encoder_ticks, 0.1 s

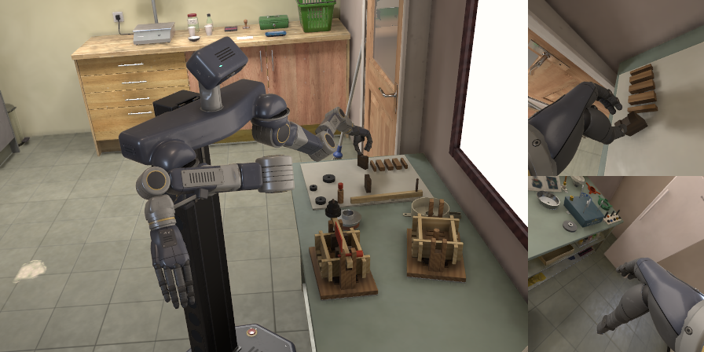R joints -11 106 65 121 -80 -96 -78, 322 -439 1151, 0 0 -100, 85 -53 0, 96, tips 15 -12 123, 21 106 124, 4 106 125, -13 107 122, -28 104 102. L joints 87 61 43 33 -2 -55 -54, 72 870 878, 6 13 -99, -39 -91 -14, 27, tips 15 -26 125, 24 -67 126, 6 -67 125, -10 -40 66, -22 -39 59. Torso joints 609. Base. Camera 1069 -1013 1908, -57 67 -48, 79 62 -7
1923,3253,2787,3424,1141,952,1159,96,15,-12,123,21,106,124,4,106,125,-13,107,122,-28,104,102,3036,2741,2539,2421,2029,1419,1433,27,15,-26,125,24,-67,126,6,-67,125,-10,-40,66,-22,-39,59,609,0,0,2048

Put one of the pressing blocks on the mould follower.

1923,3253,2787,3424,1141,952,1159,96,15,-12,123,21,106,124,4,106,125,-13,107,122,-28,104,102,3030,2733,2539,2428,2025,1427,1444,29,15,-24,125,24,-69,126,7,-69,125,-10,-40,66,-21,-39,59,609,0,0,2048
